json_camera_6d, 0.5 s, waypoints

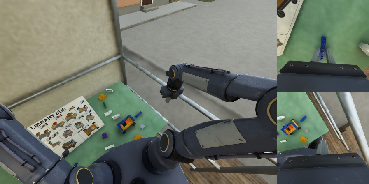R 177 52 596, 0 62 78, 97 -19 15, 0. L -420 498 607, 0 62 78, 96 22 -18, 22. Base. Camera 805, 0 -62 -78
{"right": {"position": [0.177, 0.052, 0.596], "rotation": [-0.240, -0.760, 0.604, 0.971, -0.189, 0.147], "gripper": 0.000}, "left": {"position": [-0.420, 0.498, 0.607], "rotation": [0.281, -0.752, 0.596, 0.960, 0.220, -0.175], "gripper": 0.022}, "base": [0.000, 0.000, 0.000]}

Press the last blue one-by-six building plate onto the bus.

{"right": {"position": [0.177, 0.052, 0.596], "rotation": [-0.240, -0.760, 0.604, 0.971, -0.189, 0.147], "gripper": 0.000}, "left": {"position": [-0.421, 0.498, 0.608], "rotation": [0.281, -0.753, 0.596, 0.960, 0.220, -0.175], "gripper": 0.003}, "base": [0.000, 0.000, 0.000]}
